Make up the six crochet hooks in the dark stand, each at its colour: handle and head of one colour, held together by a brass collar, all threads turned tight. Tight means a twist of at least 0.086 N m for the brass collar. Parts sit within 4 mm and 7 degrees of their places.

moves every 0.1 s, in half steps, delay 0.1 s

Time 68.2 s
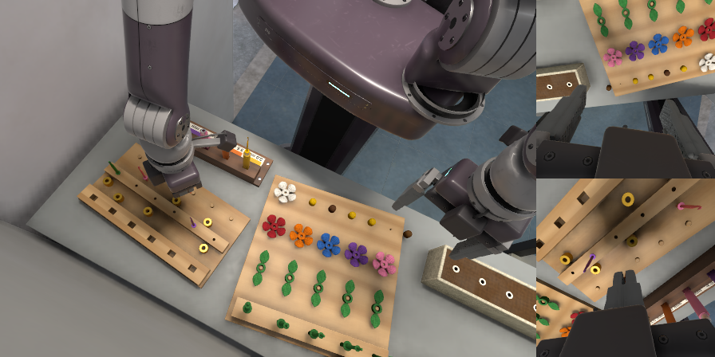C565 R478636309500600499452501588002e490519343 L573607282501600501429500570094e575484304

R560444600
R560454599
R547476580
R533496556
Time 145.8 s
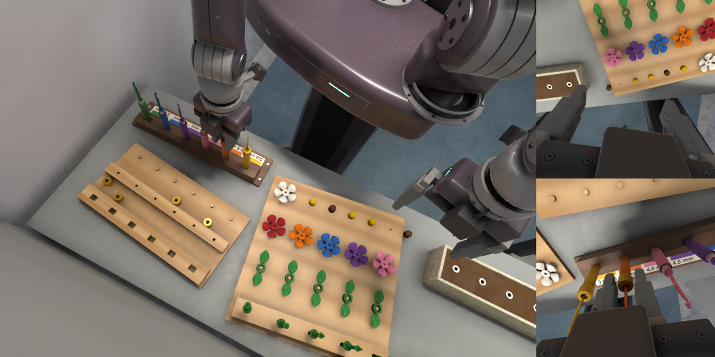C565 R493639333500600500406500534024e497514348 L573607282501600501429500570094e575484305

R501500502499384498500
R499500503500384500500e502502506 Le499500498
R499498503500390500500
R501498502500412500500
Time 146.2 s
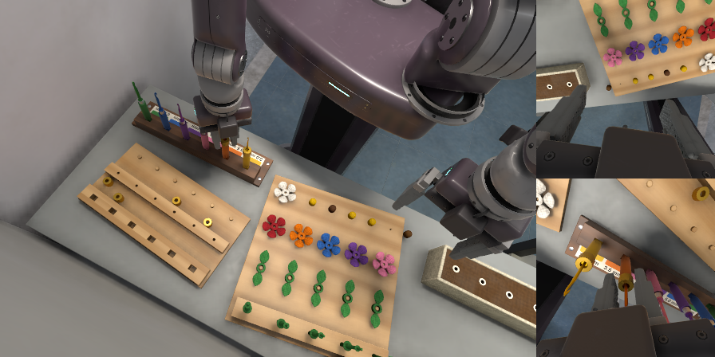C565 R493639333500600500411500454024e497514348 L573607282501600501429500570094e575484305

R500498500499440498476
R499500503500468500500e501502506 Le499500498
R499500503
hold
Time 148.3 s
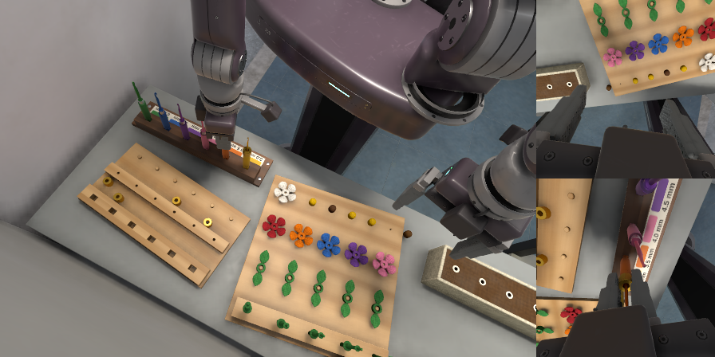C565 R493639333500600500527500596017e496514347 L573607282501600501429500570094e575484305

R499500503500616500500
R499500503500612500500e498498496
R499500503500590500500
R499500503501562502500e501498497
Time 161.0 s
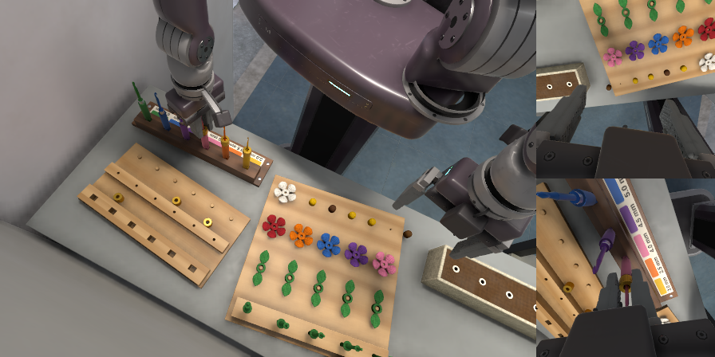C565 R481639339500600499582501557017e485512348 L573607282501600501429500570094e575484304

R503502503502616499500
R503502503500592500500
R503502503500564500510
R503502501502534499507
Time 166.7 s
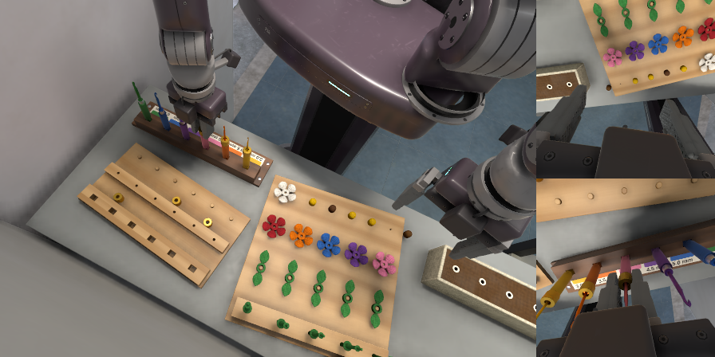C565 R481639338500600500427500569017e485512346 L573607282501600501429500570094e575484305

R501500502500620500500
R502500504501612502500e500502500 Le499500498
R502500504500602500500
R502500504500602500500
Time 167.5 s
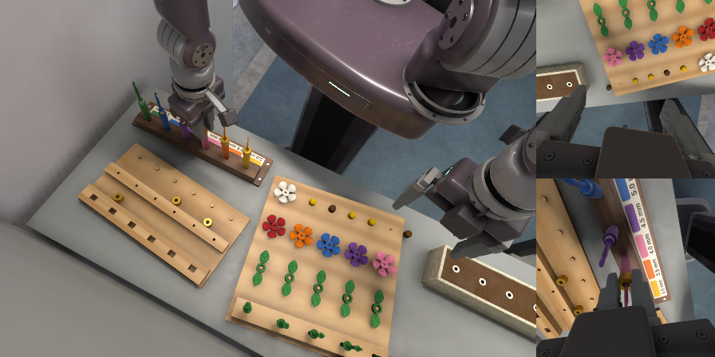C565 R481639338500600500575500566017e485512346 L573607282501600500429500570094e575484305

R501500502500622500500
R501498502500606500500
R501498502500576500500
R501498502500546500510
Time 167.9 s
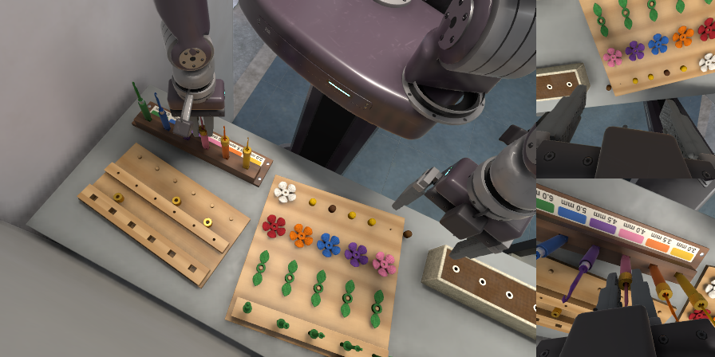C565 R481639338500600500600500492017e485513347 L573607282501600501429500570094e575484304

R501498502500520500507
hold
hold
R501500502500472500500
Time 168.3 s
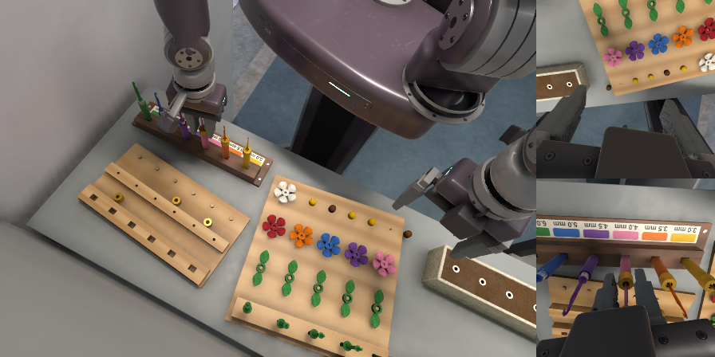C565 R481639338500600500597500478024e485513346 L573607282501600501429500570094e575484304

R501500502500426500500
R499500503500390500500
R499498503499378498500
R501498502499378498500
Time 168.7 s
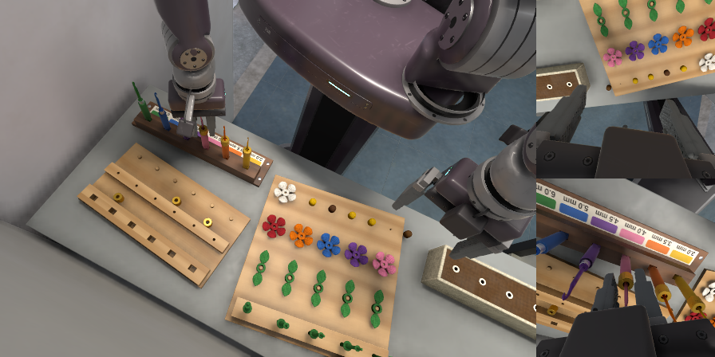C565 R481639338500600500594500534024e485513346 L573607282501600501429500570094e575484304

R501498502499378498500
R501500502499378498500
R501500502500378500500
R499498503500384500500
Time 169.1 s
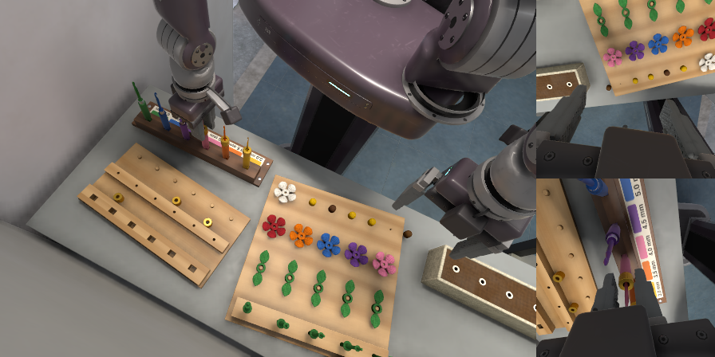C565 R481639338500600500533500594024e485513346 L573607282501600501429500570094e575484304

R501498502499396498500
R501500502499404498500
R501500502499396498500
R498498501499386498500
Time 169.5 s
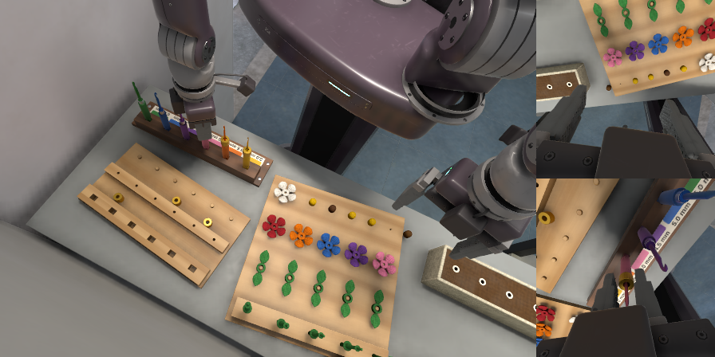C565 R481639338500600500458500591024e484513345 L573607282501600501429500570094e575484304

R499498503500380500500
R501498502498380501500
R501498502497378499500
R501498502499378498500
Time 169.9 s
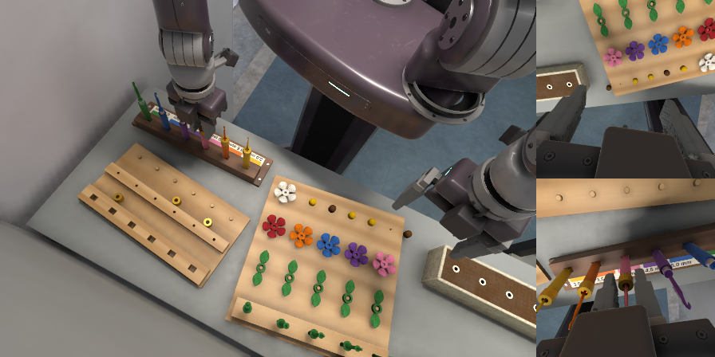C565 R481639338500600500404500527024e485513346 L573607282501600501429500570094e575484304

R501500502500378500500
R500500500500378500500
R499498503500378500500
R499498503499380498500
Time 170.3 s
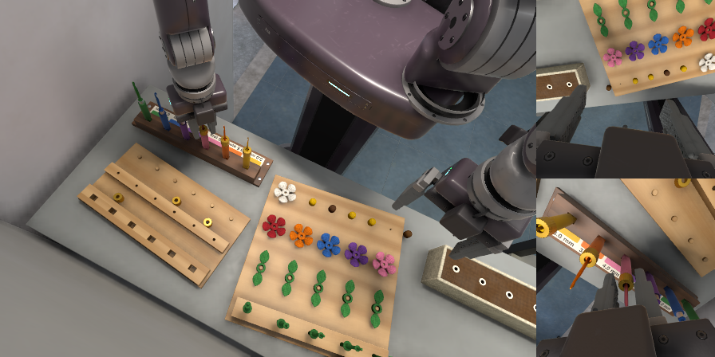C565 R481639338500600500419500442024e485513346 L573607282501600501429500570094e575484304

R501498502499380498500
R501500502500378500500
R501500502498378501500
R500498500497382499500
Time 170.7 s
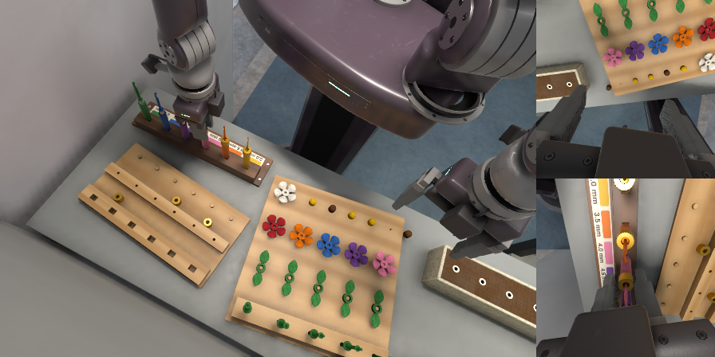C565 R481639338500600500494500400024e485513346 L573607282501600501429500570094e575484304

R501498502499406498500
R499498503500436500476
R499498503500468500500
R500498500500488500500
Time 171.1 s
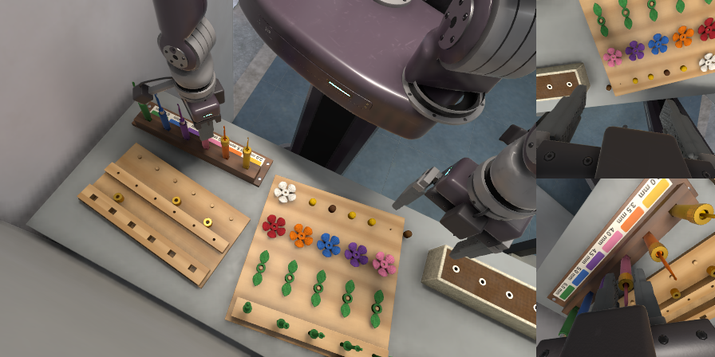C565 R481639338500600500552500415017e485513346 L573607282501600501429500570094e575484304

hold
hold
hold
R501500502500550500500
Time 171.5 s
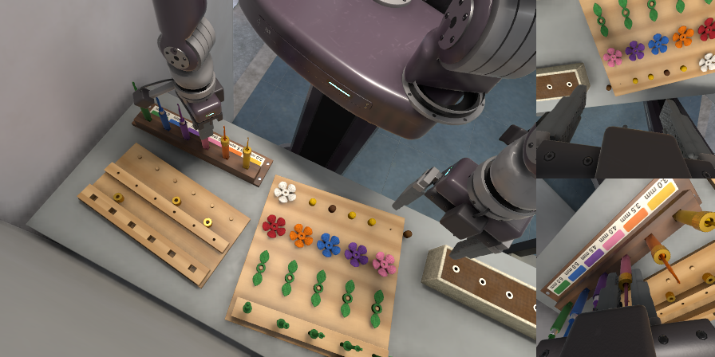C565 R481639338500600500554500416017e485513346 L573607282501600501429500570094e575484304

R501500502500600500500
R499498503499622503500
R499498503501622502500
R501498502501622502500
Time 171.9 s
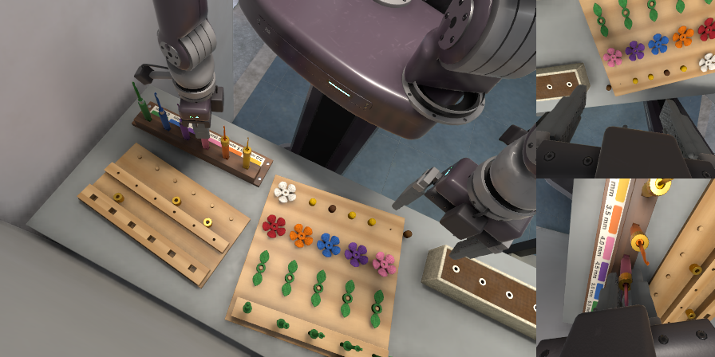C565 R481639338500600500478500402017e485513346 L573607282501600501429500570094e575484304

R501500502501622502500
R501500502500622500500
R499500503500622500500
R499500503500620500500
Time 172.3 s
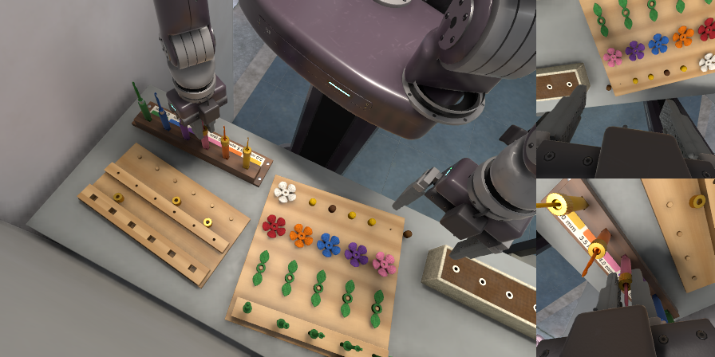C565 R481639338500600500410500455017e485513346 L573607282501600501429500570094e575484304

R501498502501620502500
R501498502501622502500
R501498502500622500500
R501500502500622500500
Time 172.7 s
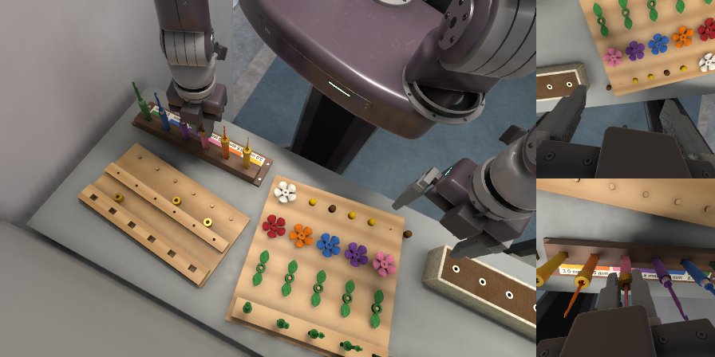C565 R481639338500600500409500541017e485513346 L573607282501600501429500570094e575484304

R501500502500620500500
R501500502500614500500
R502500504500606500500
R502500504500606500500
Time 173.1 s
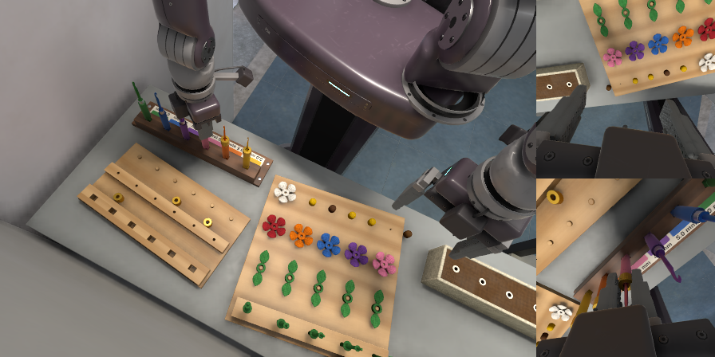C565 R481639338500600500469500595017e485513346 L573607282501600501429500570094e575484304

R501500502500614500500
R501498502500620500500
R499498503501622502500
R499498503501622502500
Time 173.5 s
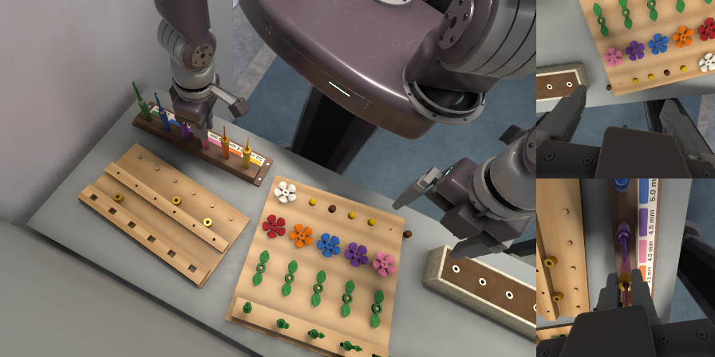C565 R481639338500600500551500586017e485513346 L573607282501600501429500570094e575484304

R501500502500620500500
R501500502500620500500
R501498502501622502500
R501498502501604502500
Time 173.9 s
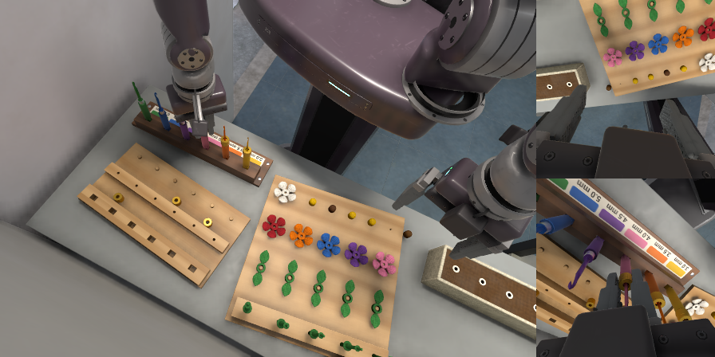C565 R481639338500600500599500515017e485513346 L573607282501600501429500570094e575484304

R501500502500574500510
R501500502500542500507
hold
R501498502500474500500
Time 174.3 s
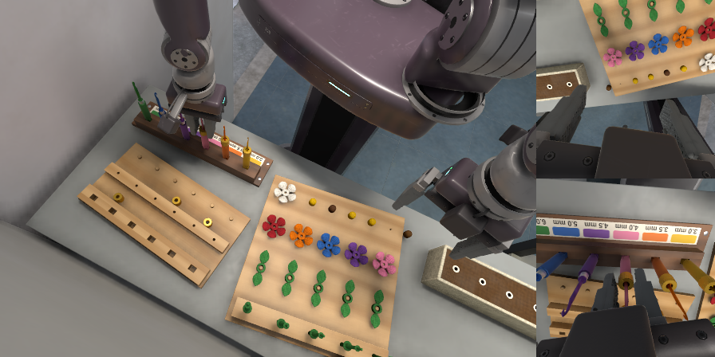C565 R481639338500600500598500478024e485513346 L573607282501600501429500570094e575484304

R501498502500426500500
R501498502499394498500
R499500503499384498500
R499500503499384498500
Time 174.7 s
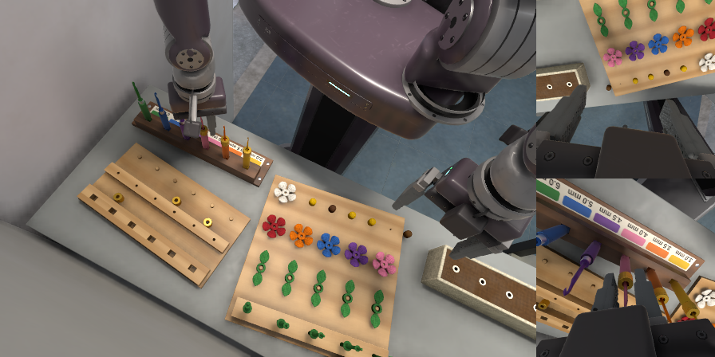C565 R481639338500600500591500542024e485513346 L573607282501600501429500570094e575484304

R501498502500386500500
R501498502500386500500
R501500502499386498500
R501500502499386498500
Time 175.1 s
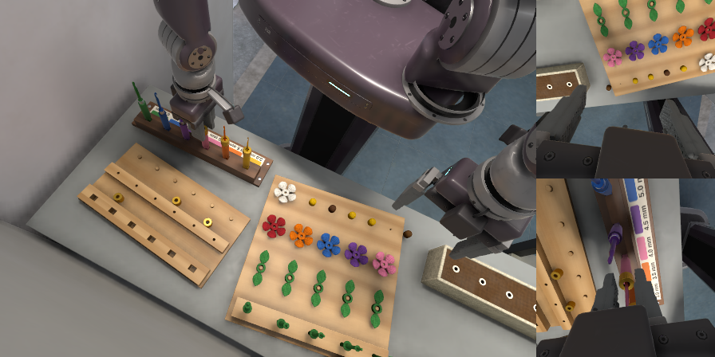C565 R481639338500600500529500596024e485513346 L573607282501600501429500570094e575484304

R499498503499386498500
R499498503499386498500
R499500503499386498500
R501500502497386499500
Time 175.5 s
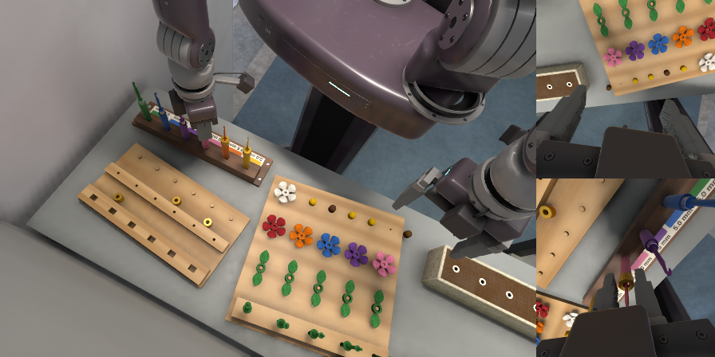C565 R481639338500600500440500580024e485513346 L573607282501600501429500570094e575484304

R501498502497386499500
R501498502499386498500
R500498500500386500500
R501500502500386500500
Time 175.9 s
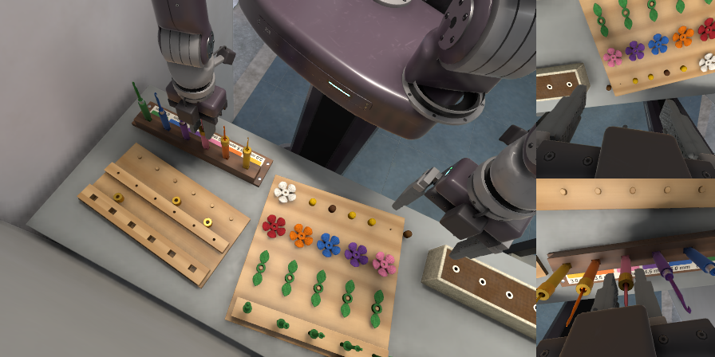C565 R481639338500600500402500520024e484513346 L573607282501600501429500570094e575484304

R501498502500386500500
R501498502500404500500
R501498502500430500476
R499500503500458500500
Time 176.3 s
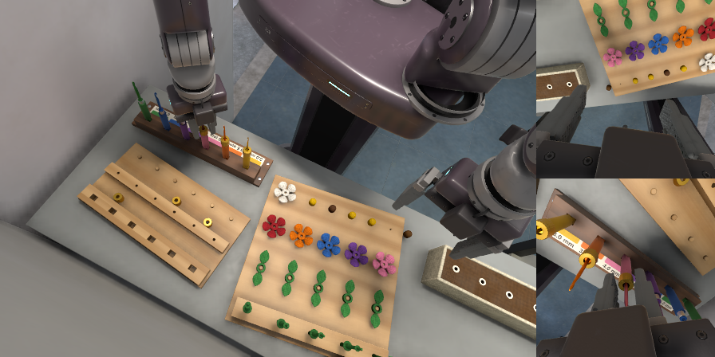C565 R481639338500600500412500453019e485513346 L573607282501600501429500570094e575484304

hold
hold
hold
hold
R500500500500546500500
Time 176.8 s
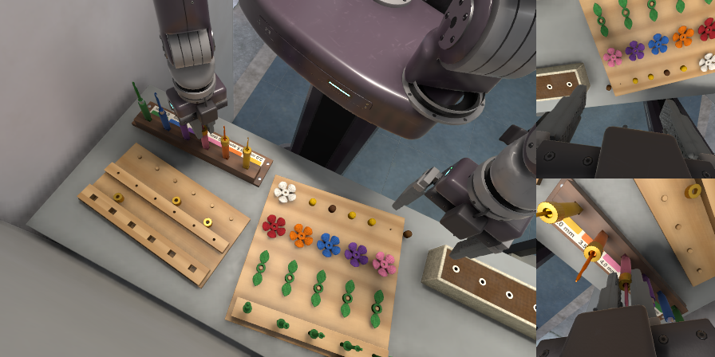C565 R481639338500600500416500446016e485513346 L573607282501600501429500570094e575484304

R500500500500592500500
R501500502500614500500
R501500502500616500500
R501500502501616502500
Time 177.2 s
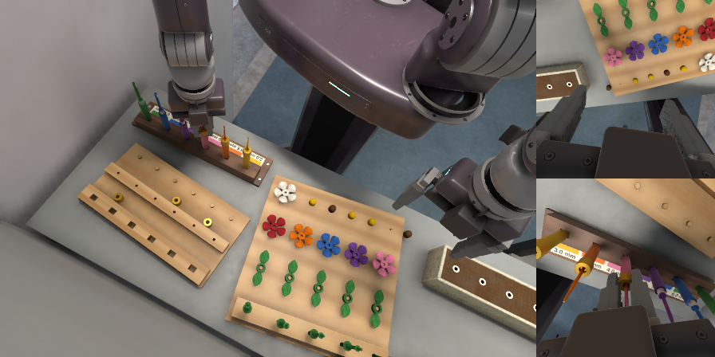C565 R481639338500600500400500507016e484513345 L573607282501600501429500570094e575484304

R501500502501614502500
R501500502500610500500
R499500503498606501500
R499500503498606501500
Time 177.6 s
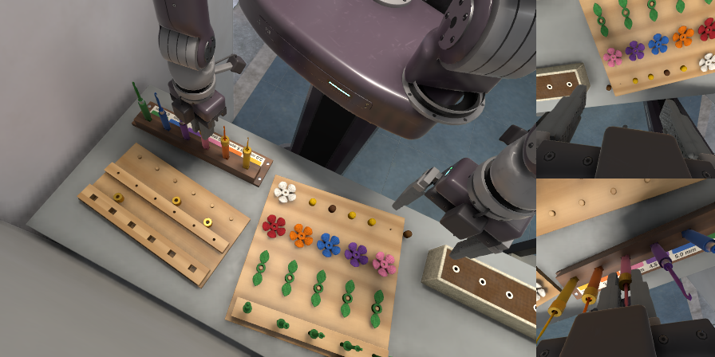C565 R481639338500600500437500577016e485513346 L573607282501600501429500570094e575484304

R501500502500610500500
R501500502500614500500
R501500502500614500500
R501500502500614500500
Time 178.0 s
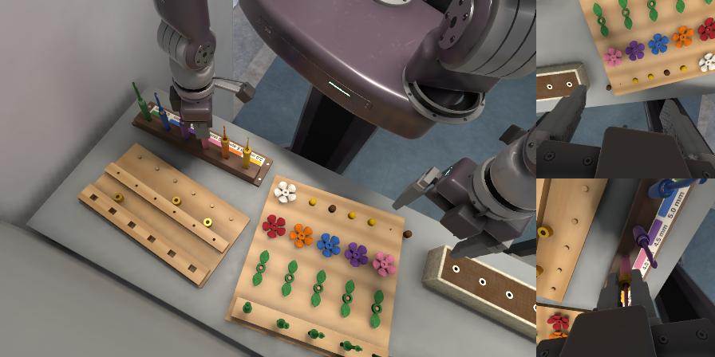C565 R481639338500600500512500599016e485513347 L573607282501600501429500570094e575484304

R501500502501614502500
R500500500503614501500
R500500500500614500500
R500500500500594500500
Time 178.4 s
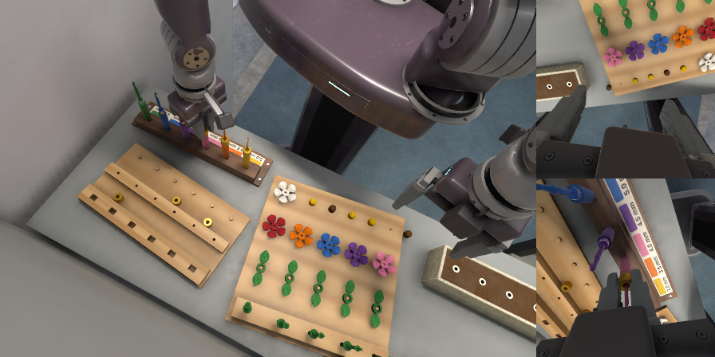C565 R481639338500600500581500559016e485513346 L573607282501600501429500570094e575484305

R498500501500568500500
R498500501500538500500
R498500501500516500500
hold
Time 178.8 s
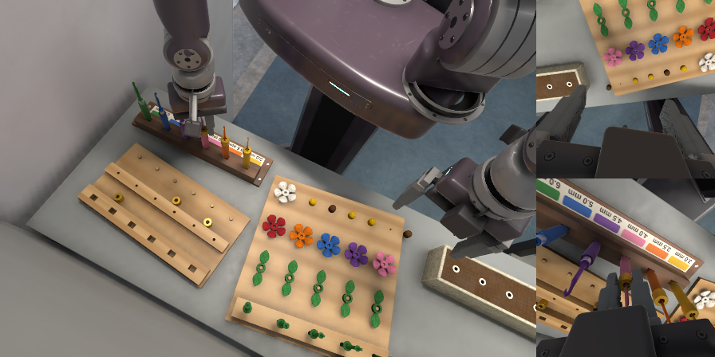C565 R481639338500600500598500521017e485513346 L573607282501600501429500570094e575484304

hold
R500500500501548502500
R500500500501586502500
R499500503500568500500
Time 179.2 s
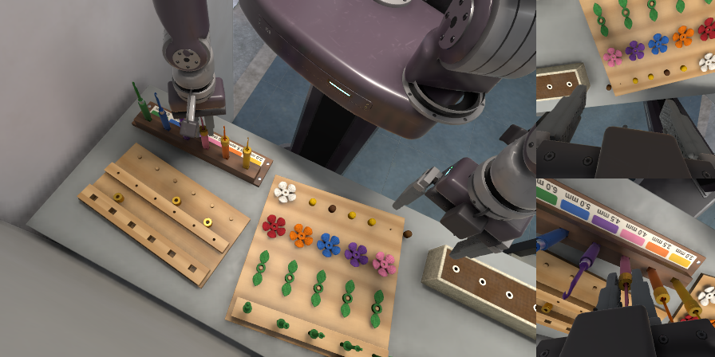C565 R481639338500600500600500499018e485513346 L573607282501600501429500570094e575484304

R499500503500528500500
hold
hold
hold
